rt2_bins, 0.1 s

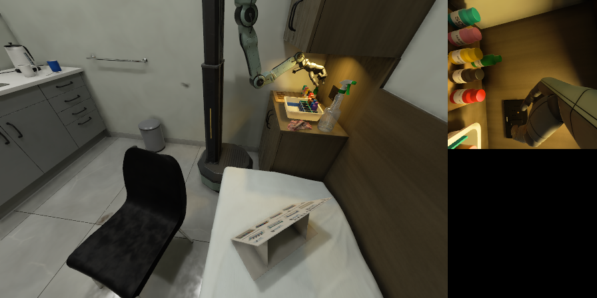R 689 145 1006, 46 -54 -70, 84 51 16, 23, tips 20 27 148, 20 86 150, 8 52 89, -13 49 80. Base. Camera 164 -1278 1375, -11 78 -62, 99 17 3

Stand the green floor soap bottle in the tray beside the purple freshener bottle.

0 133 149 127 128 127 137 205 128 128 128 128 128 128 128 128 128 128 128 128 128 128 128
